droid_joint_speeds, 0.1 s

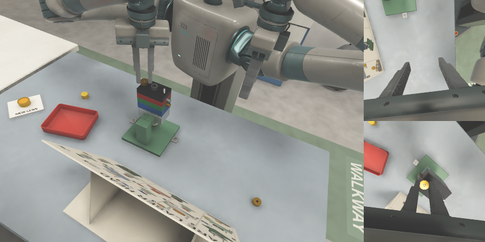R joints 102 4 -64 105 -71 112 -122, 430 64 1070, 0 0 -100, -76 65 0, 22. L joints 149 66 -96 136 -38 105 3, 281 316 1118, 0 0 -100, -96 -29 0, 72. Torso joints 578. Camera 791 497 1495, -54 -41 -73, -68 73 9

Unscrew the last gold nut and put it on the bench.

[0.20, 0.10, -0.25, 0.01, 0.12, -0.27, 0.90, 0.71, 0.00, 0.01, 0.00, 0.01, 0.00, 0.00, 0.00, 0.44, 0.003]
